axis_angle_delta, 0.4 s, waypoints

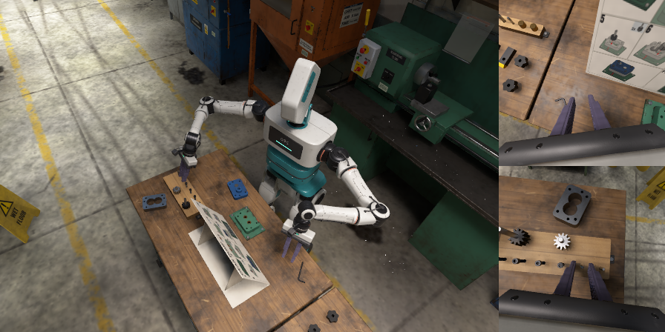R 508 -369 938, 30 -8 -95, -27 -96 -1, 30. L 488 341 999, 33 8 -94, 22 -98 0, 32. Base. Camera 1111 630 2310, -50 -44 -75, -69 72 4

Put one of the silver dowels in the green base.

right position: -0.1 0.0 -0.4; rotation: -0.79 -0.24 -0.57 0.9; gripper: 0.0
left position: 0.0 0.0 0.0
base: 0.0 0.0 0.0
